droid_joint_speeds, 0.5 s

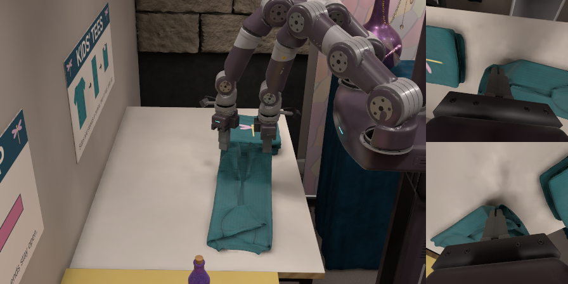R joints -5 47 24 84 5 25 -154, 482 -145 112, 0 3 -100, -43 -90 -3, 2. L joints -45 62 -7 108 41 13 6, 340 -139 113, -2 -19 -98, 0 98 -19, 2. Torso joints 820. Base. Camera 435 1358 967, 5 -87 -49, -100 -6 2

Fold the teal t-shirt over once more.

[-0.13, -0.11, -0.03, 0.04, 0.15, 0.10, 0.01, 0.96, 0.21, -0.33, 0.24, 0.24, 1.09, 0.00, -1.30, 0.98, 0.015, 0.000, 0.000, 0.000]
